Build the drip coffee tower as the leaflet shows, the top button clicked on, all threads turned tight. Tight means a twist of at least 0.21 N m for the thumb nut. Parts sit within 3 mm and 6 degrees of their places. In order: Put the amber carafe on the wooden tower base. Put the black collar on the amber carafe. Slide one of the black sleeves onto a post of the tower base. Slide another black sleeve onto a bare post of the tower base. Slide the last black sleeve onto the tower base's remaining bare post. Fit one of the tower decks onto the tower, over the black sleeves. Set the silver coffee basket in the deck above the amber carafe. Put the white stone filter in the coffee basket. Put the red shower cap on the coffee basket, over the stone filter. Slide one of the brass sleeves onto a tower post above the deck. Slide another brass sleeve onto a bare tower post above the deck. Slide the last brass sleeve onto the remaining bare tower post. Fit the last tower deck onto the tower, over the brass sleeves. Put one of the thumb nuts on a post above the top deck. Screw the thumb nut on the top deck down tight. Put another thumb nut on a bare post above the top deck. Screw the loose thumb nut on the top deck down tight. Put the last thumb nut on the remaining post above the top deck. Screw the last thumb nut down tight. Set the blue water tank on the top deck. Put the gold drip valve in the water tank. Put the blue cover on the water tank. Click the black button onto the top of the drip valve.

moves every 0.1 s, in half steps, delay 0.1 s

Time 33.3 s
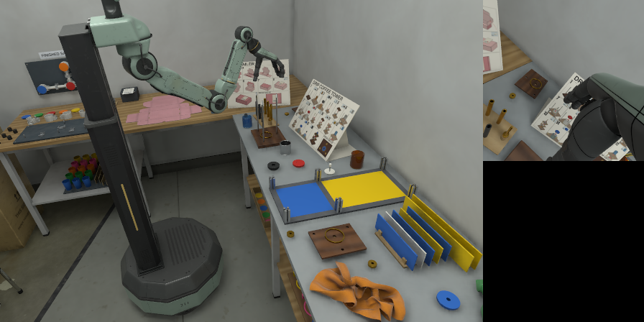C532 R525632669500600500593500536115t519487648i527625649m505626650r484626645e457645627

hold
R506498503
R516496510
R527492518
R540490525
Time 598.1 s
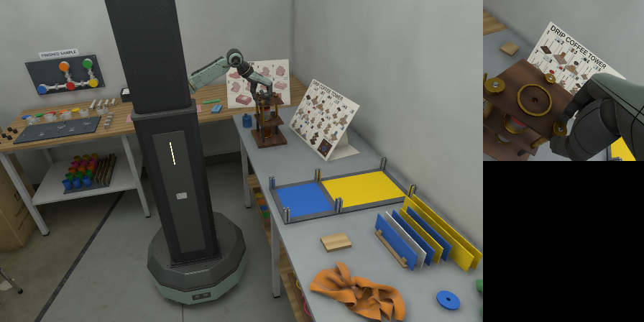C532 R516650631500600500598500519012t519534649i520577650m508552589r487548579e405619610

Rt503523492i504476491r500500496
R499500501500506500500t503522493m500500496
R499500501500514500500t503523493i504477492m500500496r500500497
R499498501500522500500m500500496r500500497
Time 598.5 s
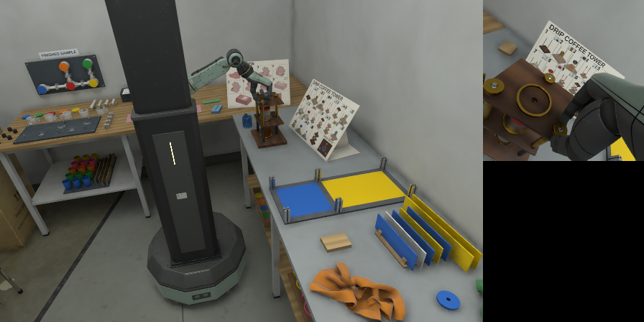C532 R516650631500600500599500514009t520536648i521576650m508553584r487548575e405619610

R499498501500528500500m500500496r500500497
R499500501500532500500m500500496r500501497
R500500500500534500500m500500496r500501497
R500498500500534500500
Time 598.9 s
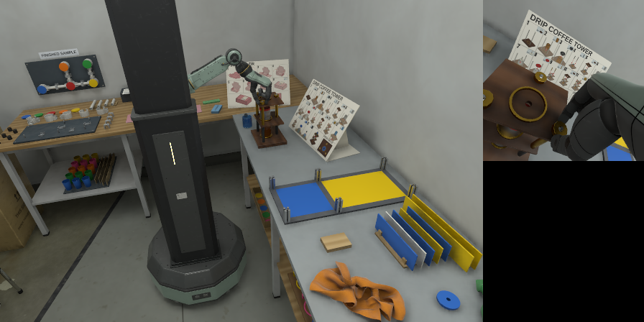C532 R515650631500600500600500491009t519536648i522576650m508553579r487549571e405619610

R499498501500532500500m500501497r500501497
R500500500500530500500
R500500500499528501500
R499500501499526501500r500502499
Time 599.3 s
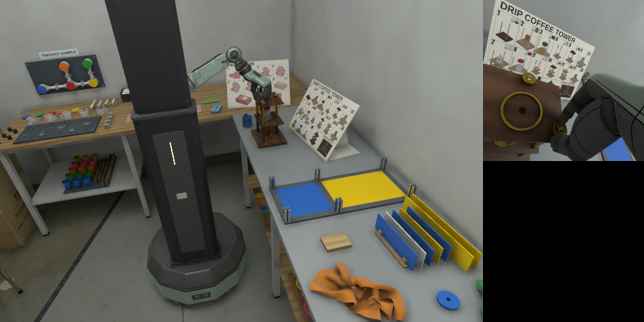C532 R515650631500600500595500468009t519536648i522576650m508554576r487550568e407618611

R499500501500524500500
R500500500500520500500
R500498500500518500500
R500498500500512500500
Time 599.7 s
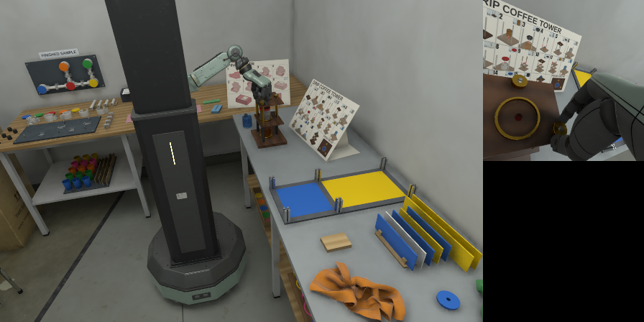C532 R515650631500600500588500453009t519536648i522576650m508554576r487552567e410618612

hold
hold
Rt504522493
hold
hold
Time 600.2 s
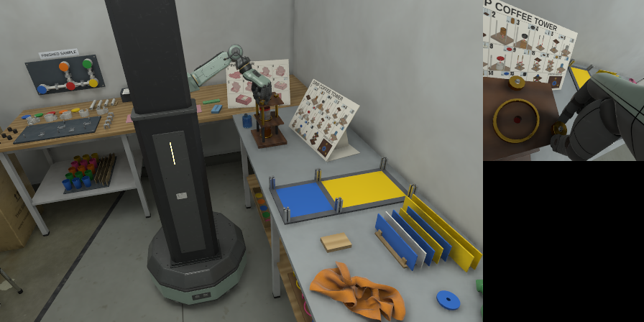C532 R515650631500600500587500451010t520536648i522576650m508554576r487552567e410618612

Rt502512497i501488497
Rt499500500i500500501
Rt499500500i500501500
Rt499499500
Ri500500499
Rt500499500i500501500
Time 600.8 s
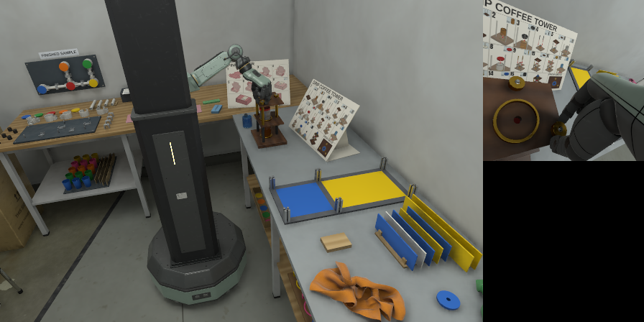C532 R515650631500600500587500451013t519533649i522578650m508554576r487552567e410618612

Rt500497500i500504500
hold
Rm500500501r500499501
Ri499501500m500499507r500498506
R500500500500492500500m500498509
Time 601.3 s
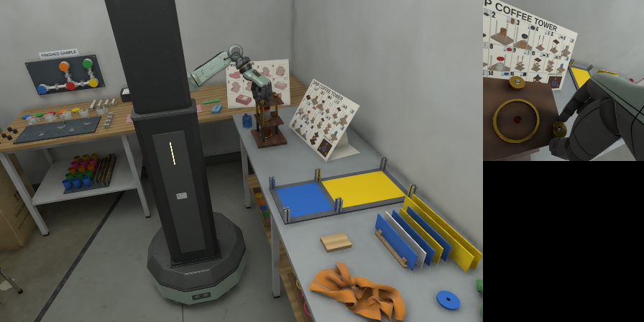C532 R515650631500600500587500451017t519531649i521582650m508553578r487551569e410618612

R501500501500478500500t500499500i499500500m500499509r500499506
R500502500500462500500m500500503r500499506
R500500500500446500500i499500500m500500503r500499506
R500500500500438500500m500500503
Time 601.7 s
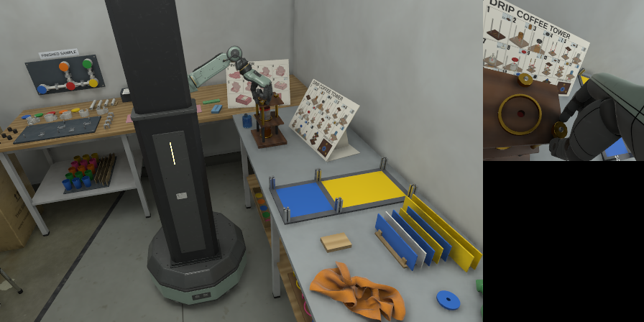C532 R516650631500600500597500477018t519530649i520582650m508552586r487549578e407618611

R500500500500438500500
R500500500500440500500m500501502
R500500500501460499500
Rm500501501
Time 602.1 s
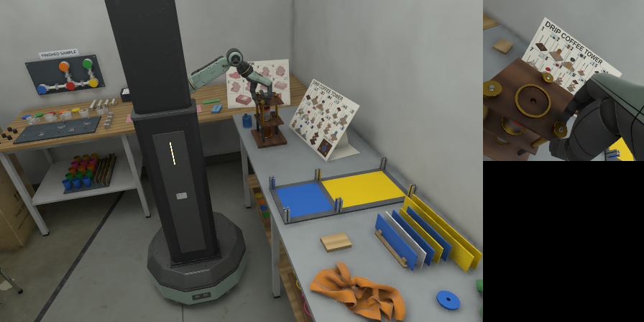C532 R516650631500600500598500518018t519530649i520582650m508552589r487549579e406619610

hold
R500500500500500500500t500501500i500498500
R500500500t500504500i500494500
Rt500505500
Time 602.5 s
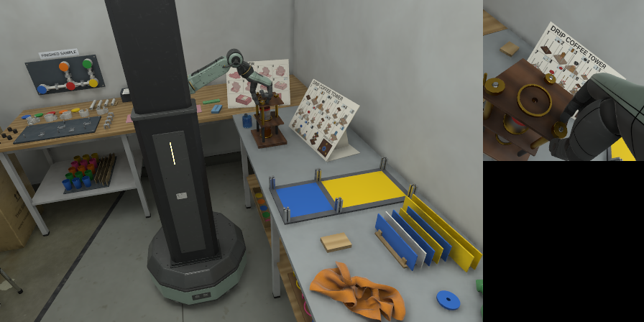C532 R516650631500600500598500519016t519531649i520580650m508553589r487549579e405619610

Ri501494500
Rt501500500i500498500
Rt501507498i502491497m500500499r500500499
Rt502516495i503482494m500500496r500500496
Rt502524492i504476491
Rt502523493m500500496r500500496
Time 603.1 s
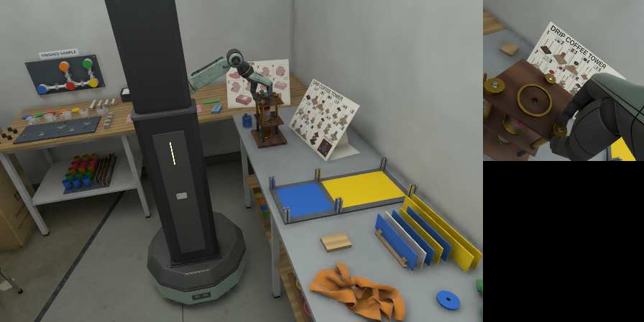C532 R516650631500600500598500519011t520534648i521576650m508553587r487549577e405619610

R499498501500508500500m500500496r500500497
R500498500500518500500m500500496r500500497
R500498500500524500500m500500496r500501497
R499498499500530500500
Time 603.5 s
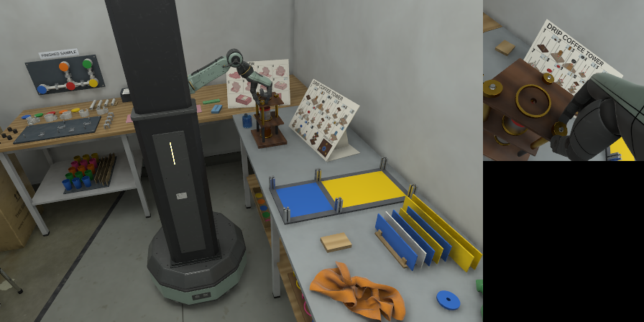C532 R516650631500600500600500510010t519535648i521575650m508553582r487549573e405619610

R500498500500532500500m500500496r500501497
R500498500500534500500
R499498501500532500500m500500497r500501497
R499498501499530501500m500501498
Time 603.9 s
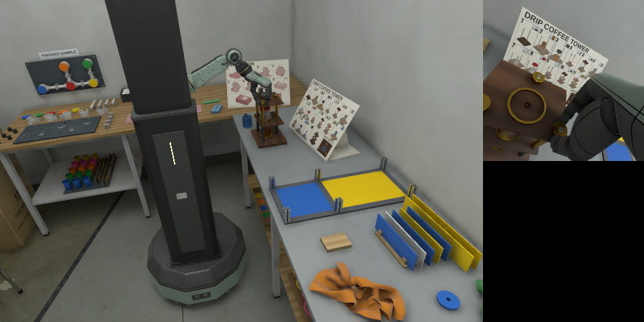C532 R516650631500600500599500485010t519535648i521575650m508553578r487550569e406619610

R500498500499530501500
R500498500500528500500
R499498501500526500500
R499498501500524500500
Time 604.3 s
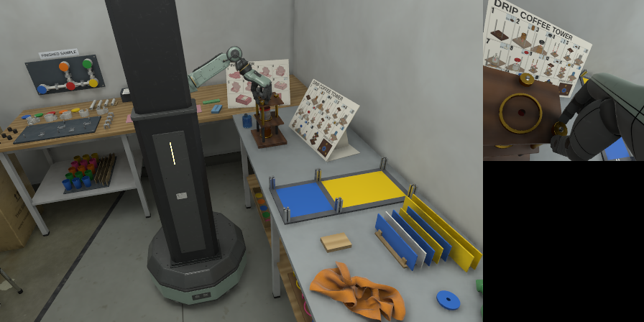C532 R516650631500600500593500464010t519535648i521575650m508554576r487551568e408618611

R500498500500520500500
R500498500500516500500
hold
hold
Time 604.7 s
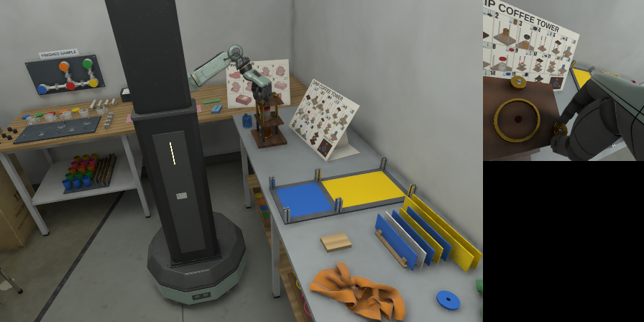C532 R516650631500600500587500451010t519535648i521575650m508554576r487551568e410618612

hold
Rt502514496i502486496
Rt500502500i500498500
Rt500499500i500501500
hold
Rt500500499i500500499
Rt500499500i500501500
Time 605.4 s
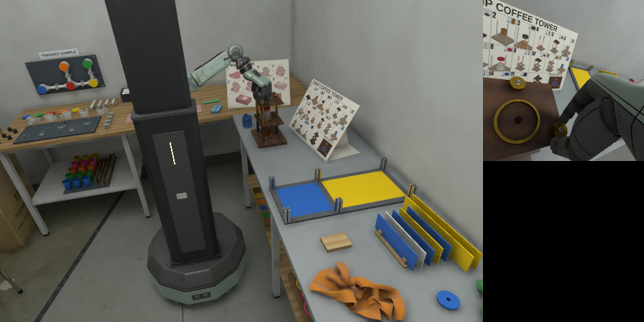C532 R516650631500600500587500451015t518532648i521578650m508554576r487551568e410618612

Rt500497500i499503500
hold
Ri500503500m500499502r500499502
Rt501500500i500502500m500499506r500498506
R499500499500496500500t501500500m500500507r500499506
R499500499500482500500m500500507r500499507
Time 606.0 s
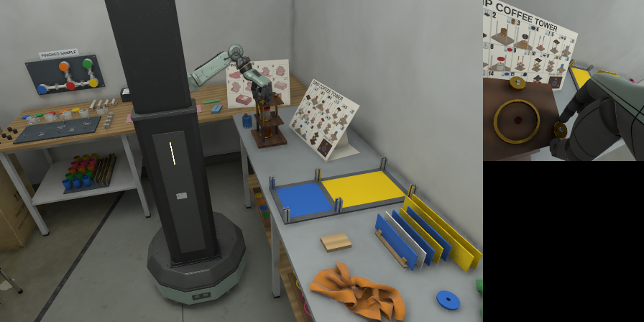C532 R516650631500600500588500453018t519530648i520582650m508553581r487549573e410618612

R499500501500464500500m500500503r500499506
R499500501500448500500m499500503
R500500500500440500500m499500503r500500503
R500500497500438500500
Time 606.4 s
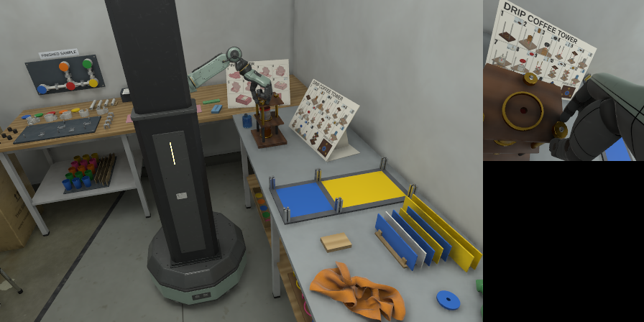C532 R515650631500600500599500487018t519530648i520582650m508553586r487548579e406618610

R500500500500438500500m500500503
R500500500501456499500
R501500499501482499500m500500502
R500500500
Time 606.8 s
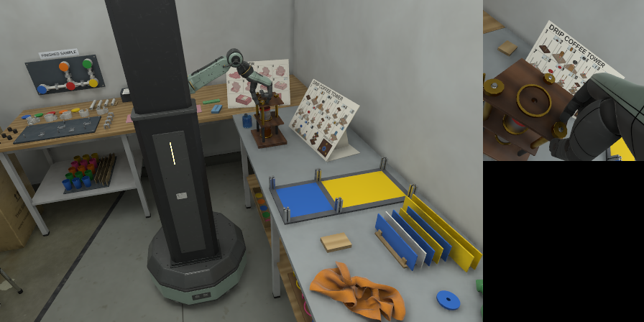C532 R516650631500600500598500518018t519530648i520582650m508553589r487549580e405619610

R499498501500500500500t500499500
Rt500503500i500496500
R500500500t500504500i500495500
Ri500495500
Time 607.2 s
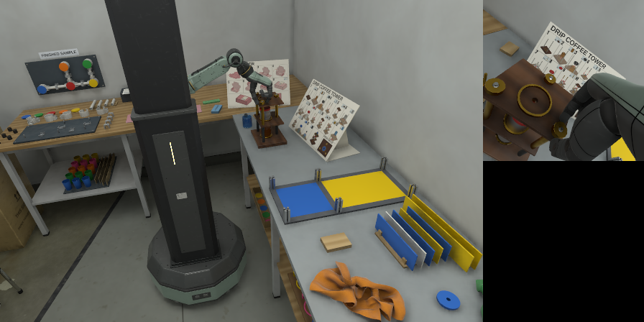C532 R515650631500600500598500518015t519532648i520579650m508553589r487549580e405619610

Rt500503500i500495500
Rt500499500i500498499
Rt501509498i502490497m500500498r500500498
Rt502518495i503482494m500500496r500500496
Rt503523493i504477492
R499500499500506500500t502522493m500500496r500500496
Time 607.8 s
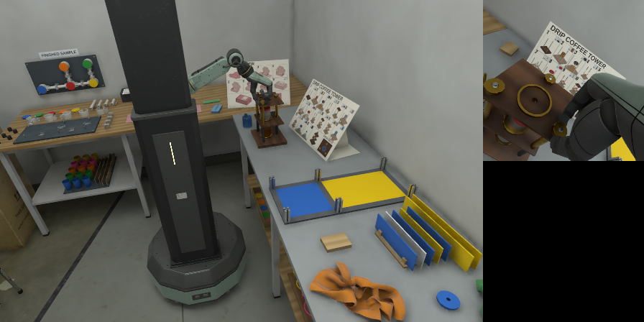C532 R516650631500600500598500518010t519535648i521576650m508553586r487549576e405619610

R500500500500514500500t502522493m500500496r500500497
R500500500500522500500m500500496r500500497
R499500499500530500500m500500496r500500497
R499500499500532500500t504522493m500500496r500501497
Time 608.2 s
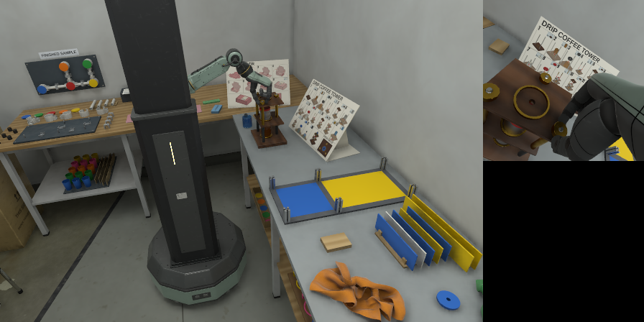C532 R516650631500600500600500502010t518535648i522576650m508553581r487549573e405619610

R500500500500532500500
R500500500500532500500m500500497r500501497
R499498501499532501500
R500498500499530501500t507521494m500501498r500501498
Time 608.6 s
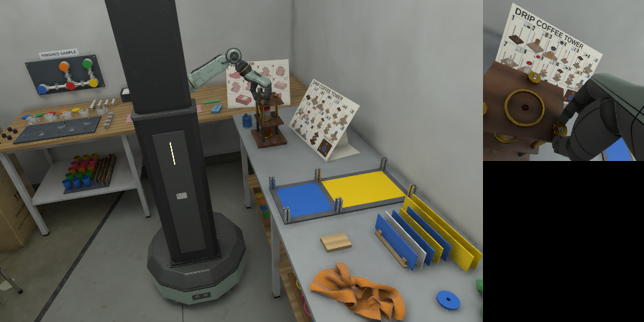C532 R515650631500600500598500478009t517536647i522575649m508553577r487550569e406619610

R500500500500528500500
R499500501500526500500m500501499r499502499
R499500501500524500500
R500500500499520501500
